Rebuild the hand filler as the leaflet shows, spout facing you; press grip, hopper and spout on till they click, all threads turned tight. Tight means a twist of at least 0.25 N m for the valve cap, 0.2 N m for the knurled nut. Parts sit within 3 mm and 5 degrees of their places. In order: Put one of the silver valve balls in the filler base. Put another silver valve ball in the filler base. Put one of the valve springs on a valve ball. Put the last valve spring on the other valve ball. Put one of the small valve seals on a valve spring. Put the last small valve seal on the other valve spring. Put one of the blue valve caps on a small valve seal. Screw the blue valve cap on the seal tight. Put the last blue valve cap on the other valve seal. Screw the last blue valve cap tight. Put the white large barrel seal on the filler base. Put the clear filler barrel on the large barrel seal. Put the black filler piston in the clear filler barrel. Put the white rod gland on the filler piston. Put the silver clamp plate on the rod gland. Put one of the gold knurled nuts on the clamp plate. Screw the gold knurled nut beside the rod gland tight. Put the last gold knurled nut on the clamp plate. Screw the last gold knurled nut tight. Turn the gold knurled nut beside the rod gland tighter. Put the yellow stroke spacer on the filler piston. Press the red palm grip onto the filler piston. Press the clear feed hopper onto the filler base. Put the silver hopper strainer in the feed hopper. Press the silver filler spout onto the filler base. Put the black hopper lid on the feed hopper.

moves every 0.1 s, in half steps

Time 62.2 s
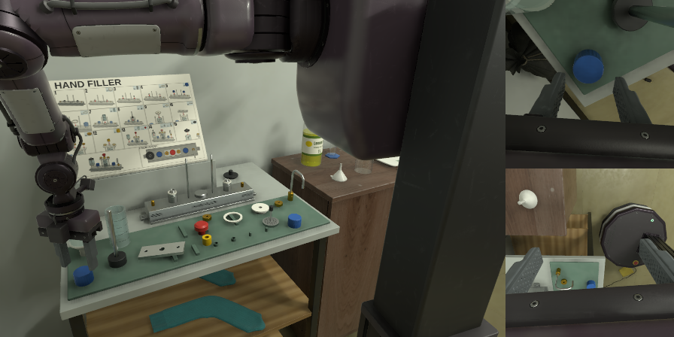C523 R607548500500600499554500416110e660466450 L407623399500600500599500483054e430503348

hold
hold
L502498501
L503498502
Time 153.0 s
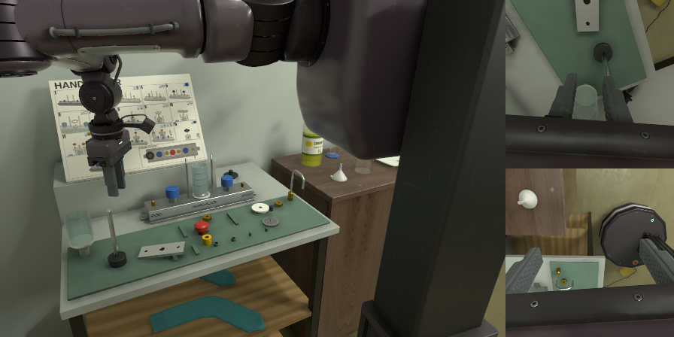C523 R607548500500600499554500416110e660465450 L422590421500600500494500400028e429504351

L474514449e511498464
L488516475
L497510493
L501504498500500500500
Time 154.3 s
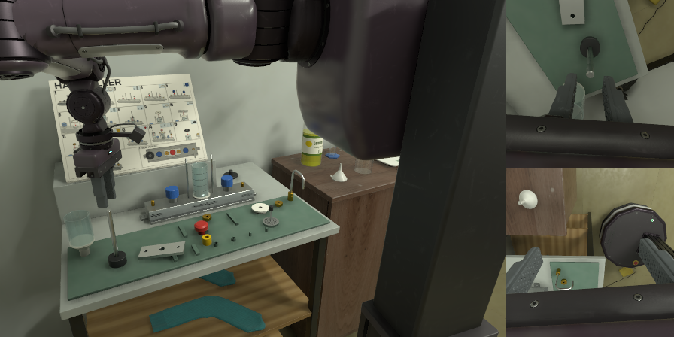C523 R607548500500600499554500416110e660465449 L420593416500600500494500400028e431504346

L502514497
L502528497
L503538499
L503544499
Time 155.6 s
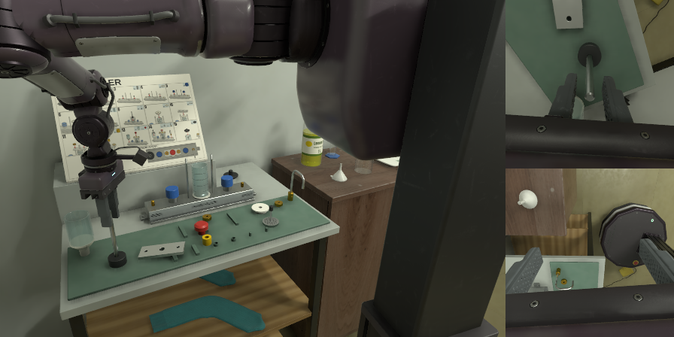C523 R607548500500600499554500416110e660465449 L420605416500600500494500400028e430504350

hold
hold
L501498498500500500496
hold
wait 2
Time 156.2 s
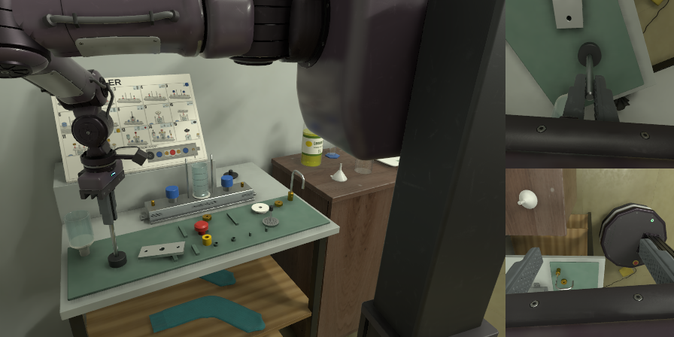C523 R607548500500600499554500416110e660465449 L420605416500600500494500400009e430504350

L503478499
L506458506
L519444529
L532438553
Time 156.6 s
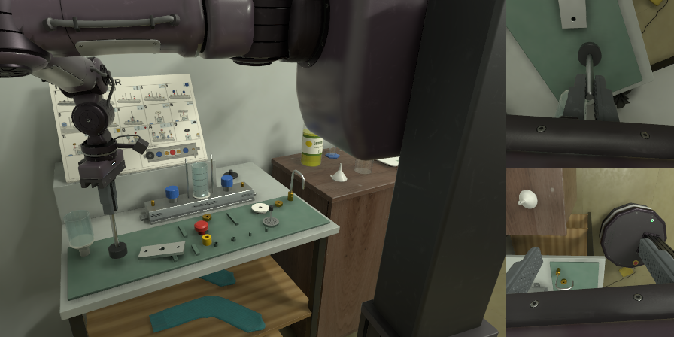C523 R607548500500600499554500416110e660465449 L421598418500600500494500400009e430503350

L540438570
L545446577
L545448580
L545448577
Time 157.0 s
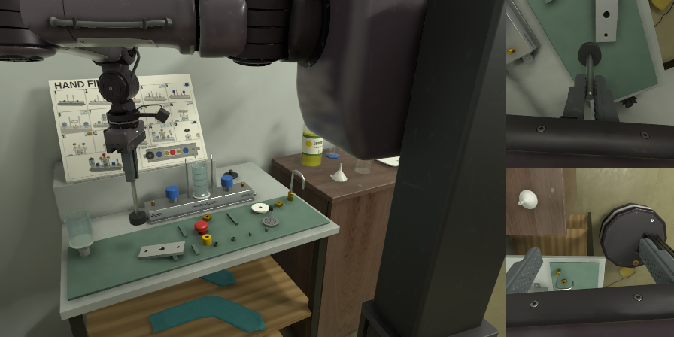C523 R607548500500600499554499416110e660465450 L430585435500600500494500400009e426500364

L544448575e495470580
L546450576e500458584
L546450576e510446590
L545450577e518436589
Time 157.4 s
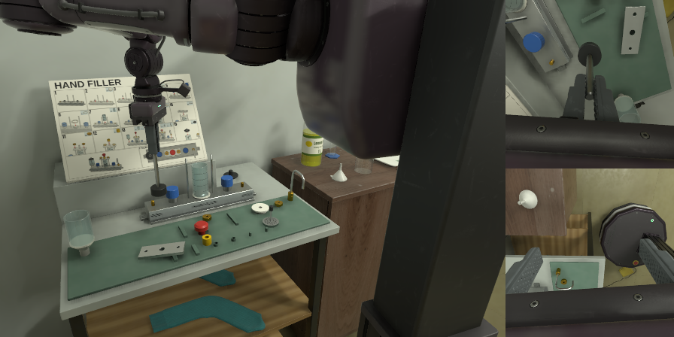C523 R607548500500600499554500416110e660465449 L440575452500600499494500400009e426492382

L542448578e528430585
L543448576e533440581
L544450575e541446580
L546454576e545456577
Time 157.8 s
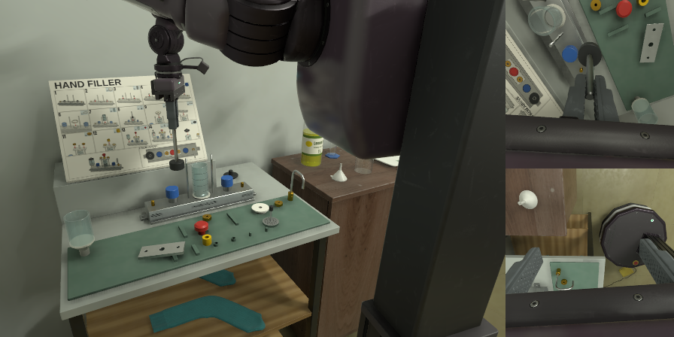C523 R607548500500600499554500416110e660465449 L449564470500600499494499400009e433478400

L545466580e550472584
L545488580e555482584
L536520565e545500570
L523544541e529518550
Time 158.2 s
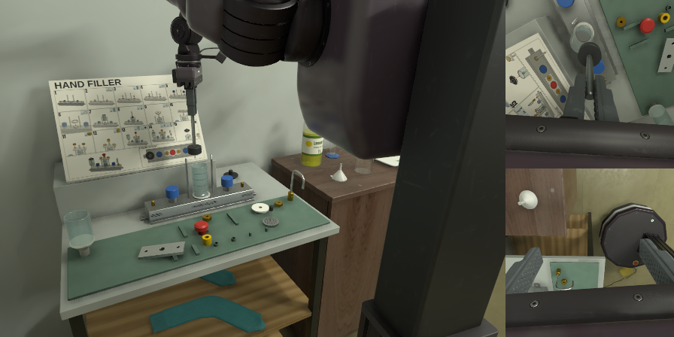C523 R607548500500600499554500416110e660465449 L459561487500600499494499400009e443474416

L511546517
L502534501503500499500
L498516496
hold
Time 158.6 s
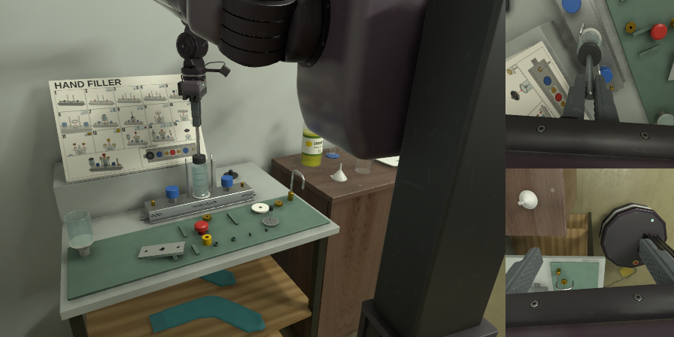C523 R607548500500600499554500416110e660465449 L460569490500600500494500400009e444478420

hold
hold
hold
hold
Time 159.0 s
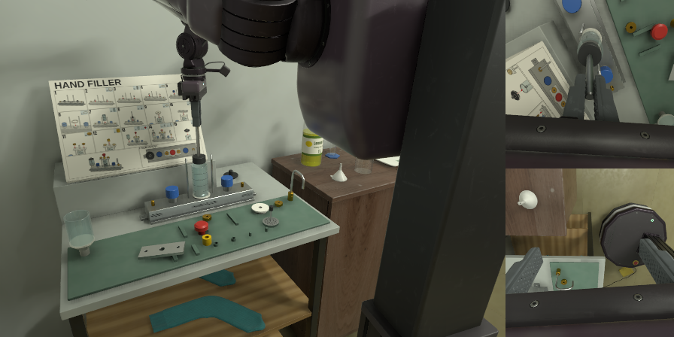C523 R607548500500600499554500416110e660465449 L460569490500600500494500400009e444478420

L499500494
hold
L498498496
hold
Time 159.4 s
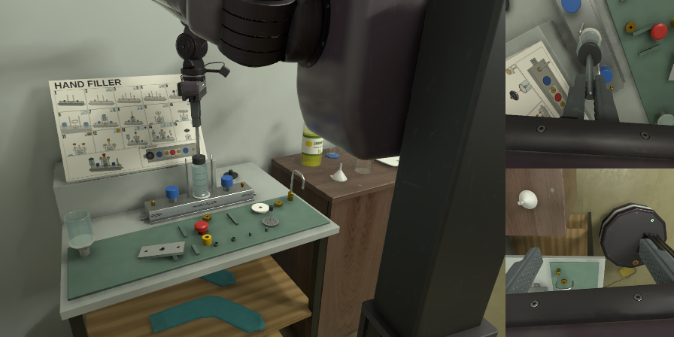C523 R607548500500600499554500416110e660465449 L460570490500600500494500400009e444478419

hold
hold
L501506496
L502514497499500502500
L502516497
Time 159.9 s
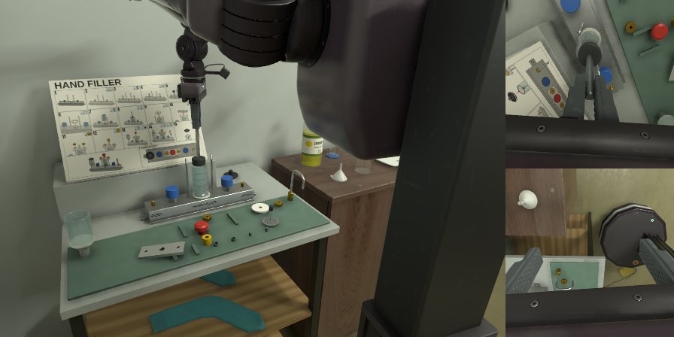C523 R607548500500600499554500416110e660465449 L460571490500600500494500400009e444479420

L499516497500500500500
L499526497
L499538497
L499550497
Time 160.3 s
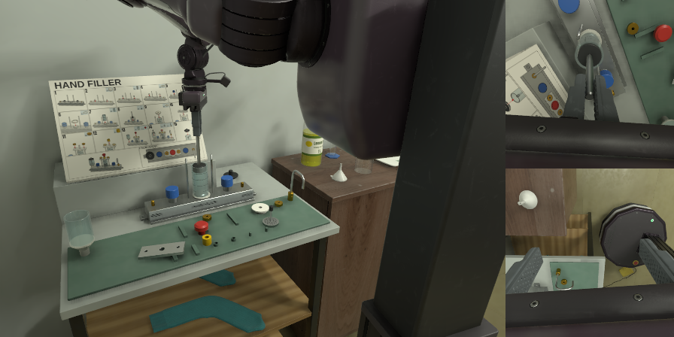C523 R607548500500600499554500416110e660465449 L460578490500600500494500400009e444482421

L499558497
L501558496
L499554497
L502542497e502534511
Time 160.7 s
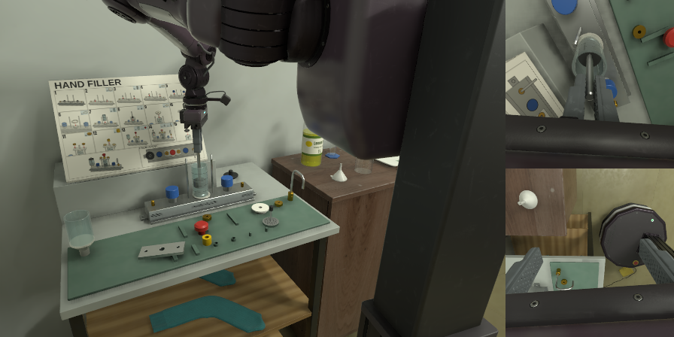C523 R607548500500600499554500416110e660465449 L460591490500600500494500400009e444489424

L502528497
L499514497
hold
hold
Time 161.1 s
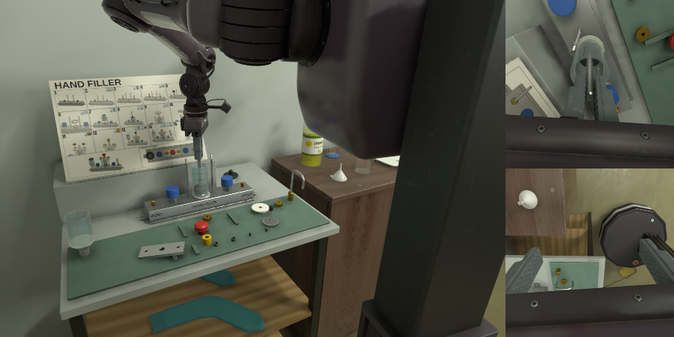C523 R607548500500600499554500416110e660465449 L460595490500600500494500400009e444492425

hold
L499500497500500500511
hold
hold
hold
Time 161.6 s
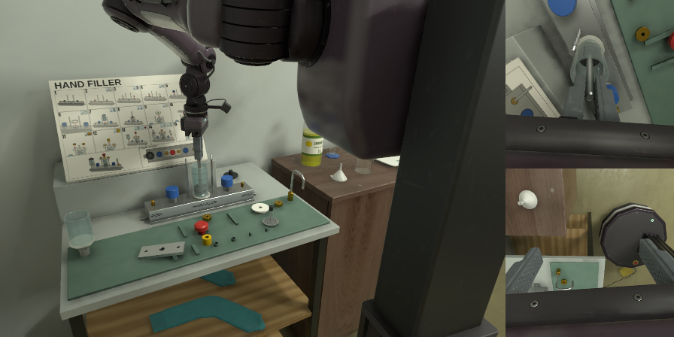C523 R607548500500600499554500416110e660465449 L460595490500600500494500400018e444492425

hold
hold
hold
hold
L499478497500500500540
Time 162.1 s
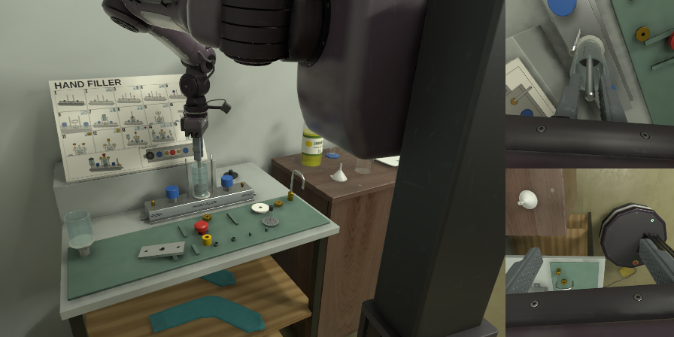C523 R607548500500600499554500416110e660465449 L460594490500600499494499400020e444492425

L501456498500500500540
L509432497500500500540
L521426490500500500540
L547464483500500500540
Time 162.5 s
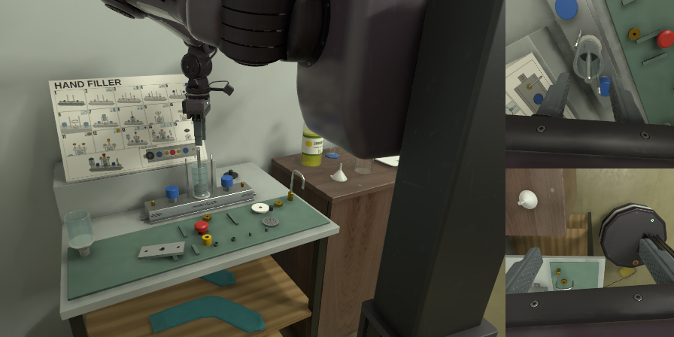C523 R607548500500600499554500416110e660465449 L463581489500600500494500400052e443486422

L572514478
L579548478
L573564481e522530532
L565572481e526536534
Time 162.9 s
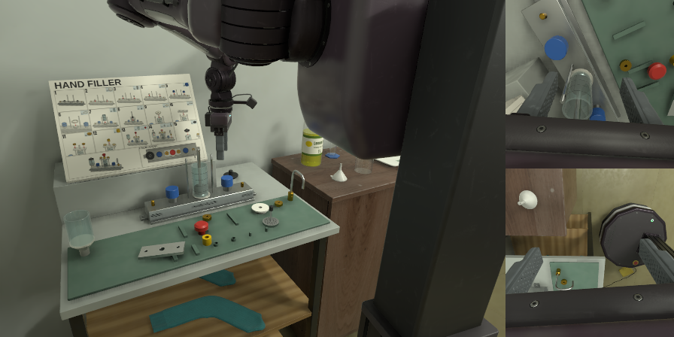C523 R607548500500600499554500416110e660465449 L480592485500600499494499400070e446490426

L563572481e523538530
L565572481e525542531
L565572481e531548533
L565572481e538548533
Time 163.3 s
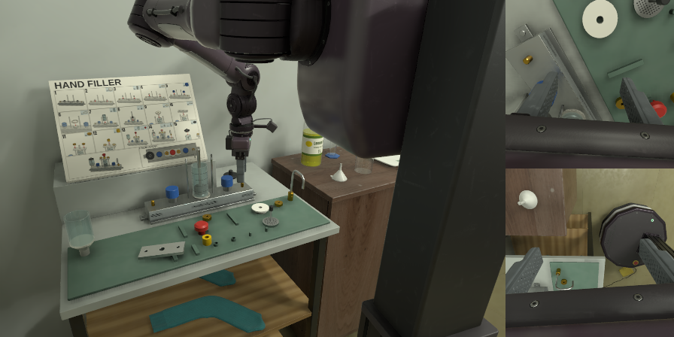C523 R607548500500600499554500416110e660465449 L494609481500600499494499400070e452499433

L564574480e541550529
L556564484e536544521
L543558485e532542516
L525544490e526532512
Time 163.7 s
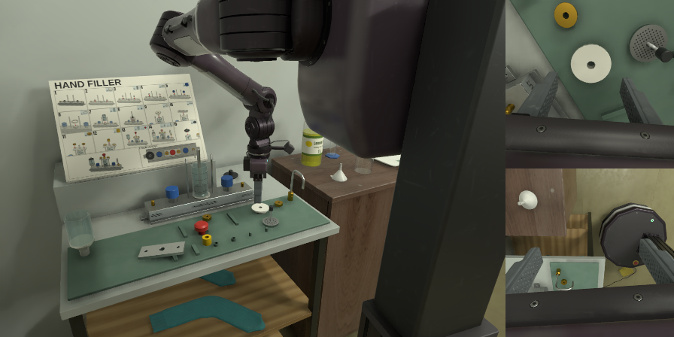C523 R607548500500600499554500416110e660465449 L506623478500600499494499400070e460509438

L512530493e516520505
L504514498
L499504497
hold
hold
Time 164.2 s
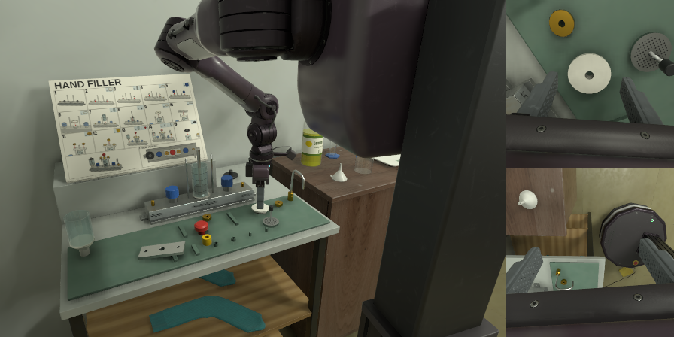C523 R607548500500600499554500416110e660465449 L507626478500600500494500400070e462512439

hold
hold
L499512497
L499526497
L499528497
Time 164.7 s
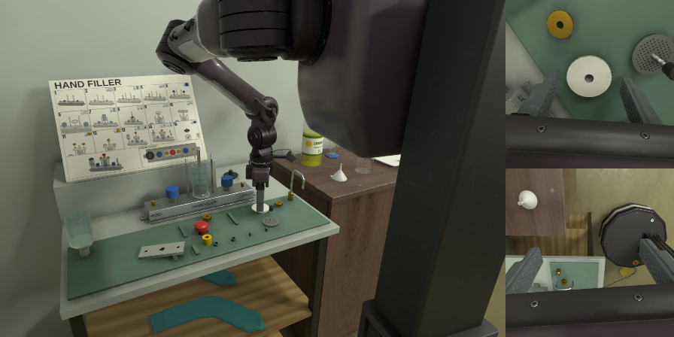C523 R607548500500600499554500416110e660465449 L507629478500600499494499400070e463514439

L498524499
L498514496
hold
hold
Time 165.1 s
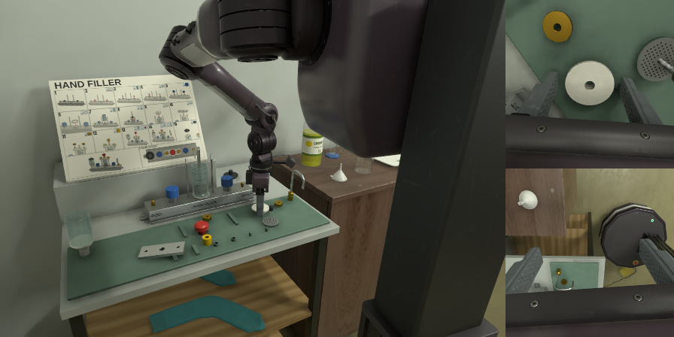C523 R607548500500600499554500416110e660465449 L507632478500600499494499400070e464516439

L499498497503500499479
hold
L498500499500500500500
hold
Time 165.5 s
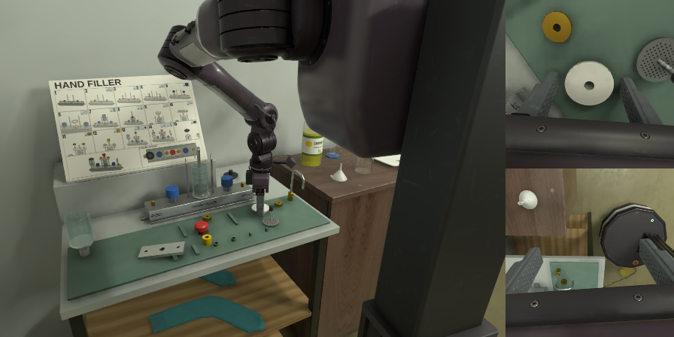C523 R607548500500600499554500416110e660465449 L507632478500600500494500400070e464516439

hold
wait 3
L499498497500500500494
hold
hold
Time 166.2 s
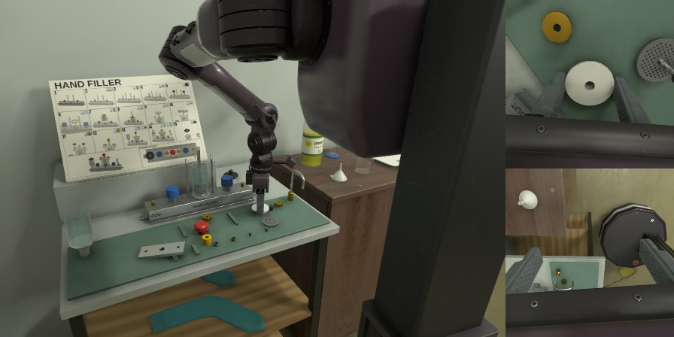C523 R607548500500600499554500416110e660465449 L507632478500600500494500400053e464516439

L497478498
L491454499
L473434504
L456422509e467448488
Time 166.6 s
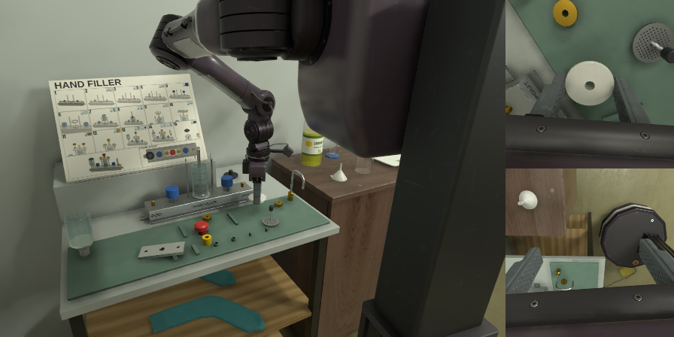C523 R607548500500600499554500416110e660465449 L503622479500600500494500400053e460511438

L439418512e461444479
L433420514e463446476
L431420514
L431422514
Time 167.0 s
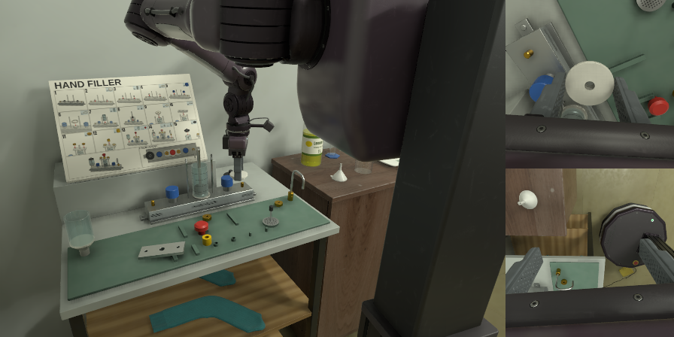C523 R607548500500600499554500416110e660466449 L488604483500600500494500400053e451498432

L432422515
L431422514
L431422514
L428428515
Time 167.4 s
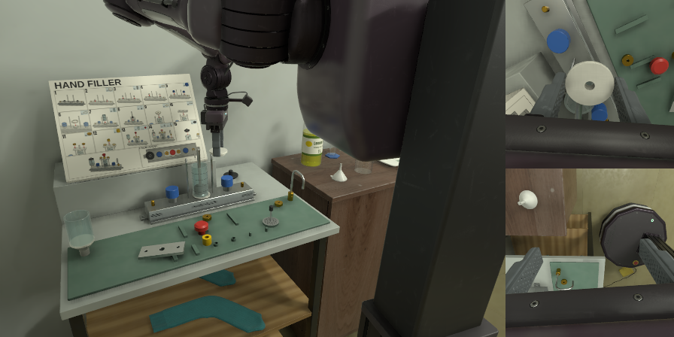C523 R607548500500600499554500416110e660465449 L473587487500600500494500400053e445489425

L427450516e495476489
L430474516e501484498
L450498510
L473512504
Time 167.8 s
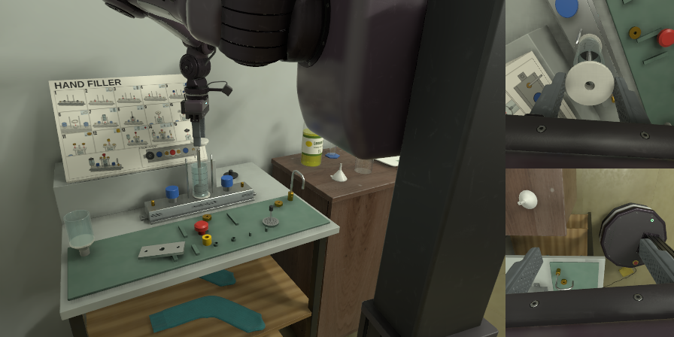C523 R607548500500600499554499416110e660465449 L461583490500600500494500400053e444486422

L489512498
hold
hold
hold
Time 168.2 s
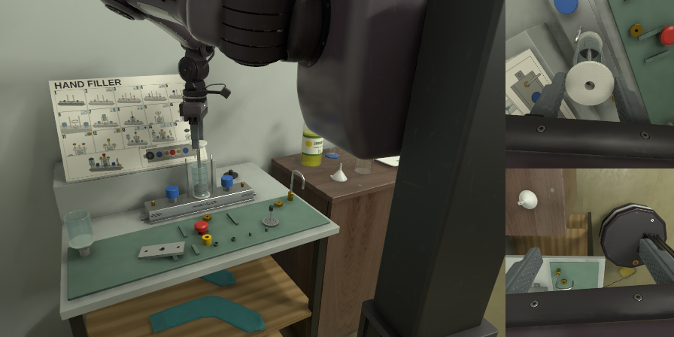C523 R607548500500600499554500416110e660465449 L460584490500600500494500400053e443486422

L501506498
L501514498
L499516497
L499518497
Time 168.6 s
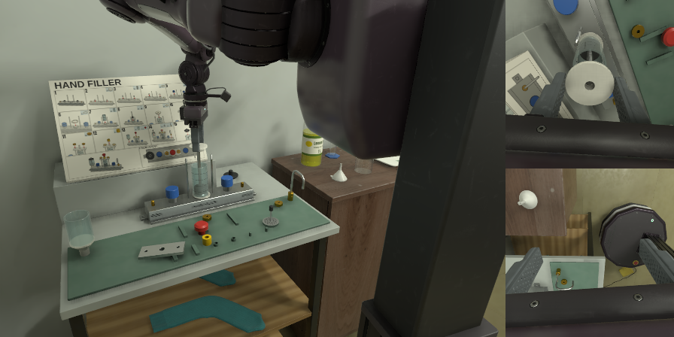C523 R607548500500600499554500416110e660465449 L460587490500600500494500400053e444488423

L501524496
L501532496
L499544497
L498550499
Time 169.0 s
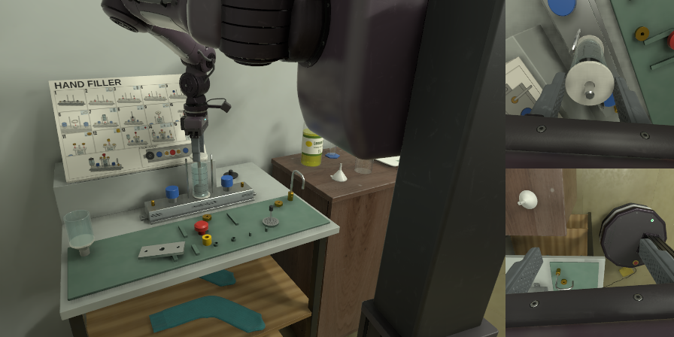C523 R607548500500600499554500416110e660465449 L460596490500600500494500400053e444492424

L501540498
L501526498
L501512498
hold
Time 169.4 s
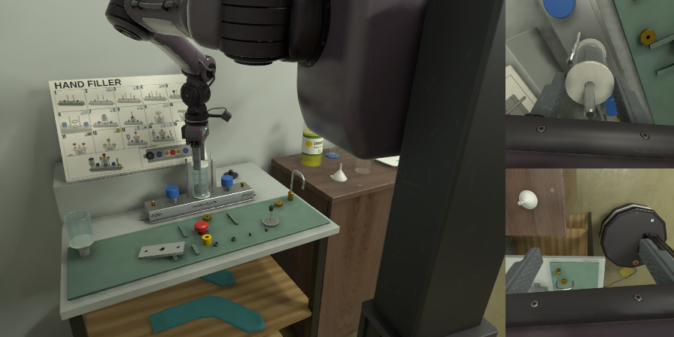C523 R607548500500600499554500416110e660465449 L460601490500600500494500400053e445495426

hold
hold
L499500497500500500510
hold
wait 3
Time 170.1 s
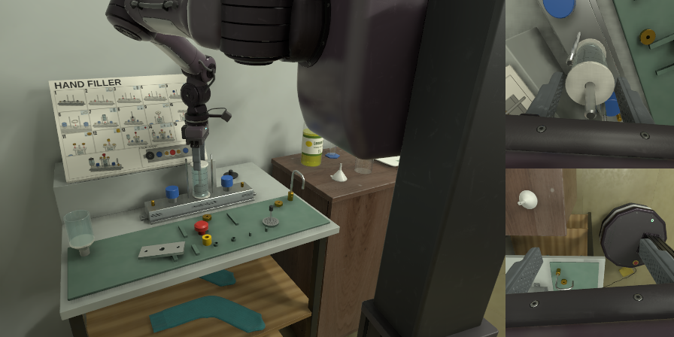C523 R607548500500600499554500416110e660465449 L460601490500600500494500400063e445496426

L499498497
hold
hold
hold
L499478497500500500497
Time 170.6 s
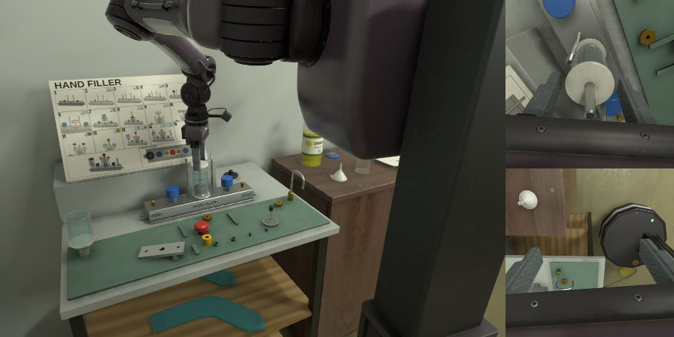C523 R607548500500600499554500416110e660465449 L460601490500600500494500400063e445496426

L499454494
L498428484e490458482
L494416470500498500500
L485436442500496500500
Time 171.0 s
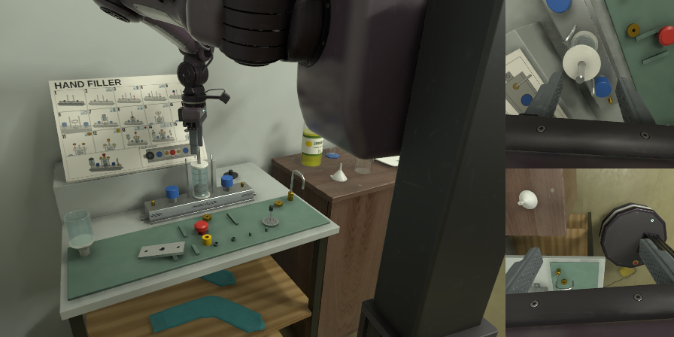C523 R607548500500600499554500416110e660465449 L459585486500600501495501400060e442487420

L480470417500496500500
L477512411498494499500
L476544412498494499500
L479562416498494499500
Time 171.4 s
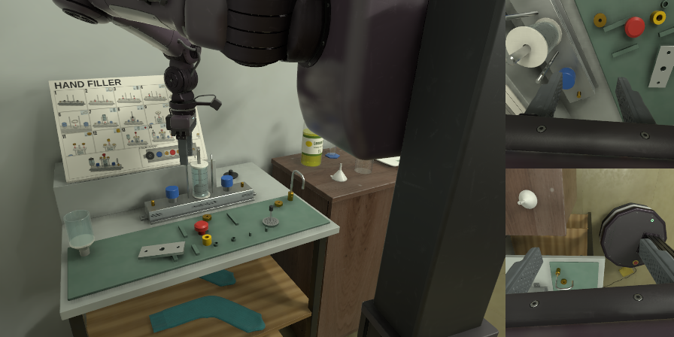C523 R607548500500600499554500416110e660465449 L454590466500600500499500400060e432488405

L481564420500496500500
L484564420500496500500e474548437
L484564420500496500500e478554435
L480564417500494500500
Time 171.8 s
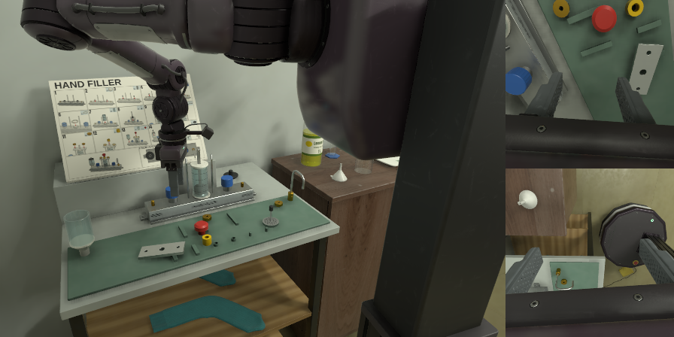C523 R607548500500600499554500416110e660465449 L450604449500600500502500400060e427498390

L481562420500494500500
L481562420500496500500
L481564420500496500500
L485558428500496500500
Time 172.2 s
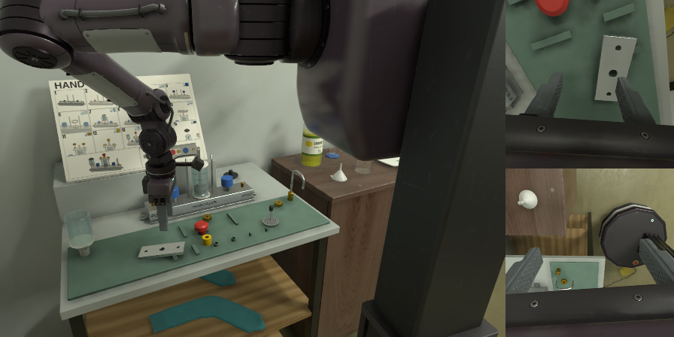C523 R607548500500600499554500416110e660465449 L446619432500600500506500400060e425504377

L488552439500496500500e501520462
L491542463e502520479
L496530481e500510500
L500514493
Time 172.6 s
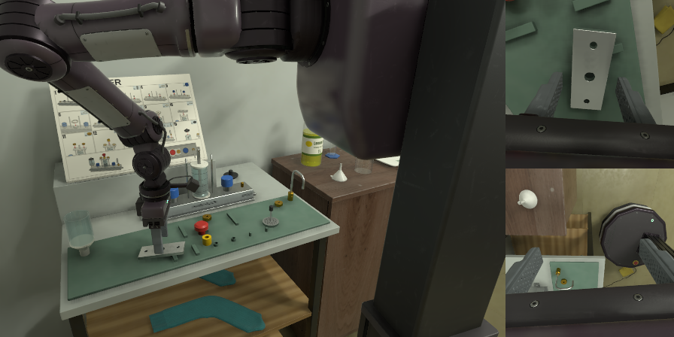C523 R607548500500600499554500416110e660465449 L444627425500600500508500400060e425507373

hold
hold
hold
hold
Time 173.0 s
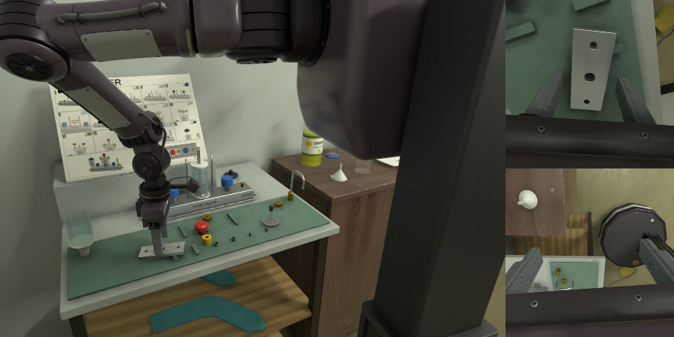C523 R607548500500600499554500416110e660465449 L444627425500600500508500400060e425507372

hold
L502500501
hold
L503498499
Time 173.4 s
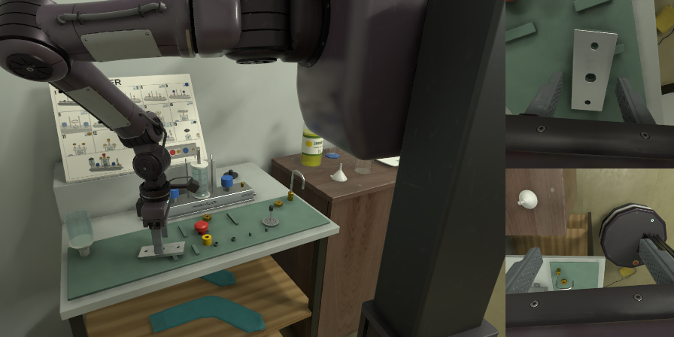C523 R607548500500600499554500416110e660465449 L444627425500600500508500400060e425507373

hold
L501498498
hold
L501506498
L501518498
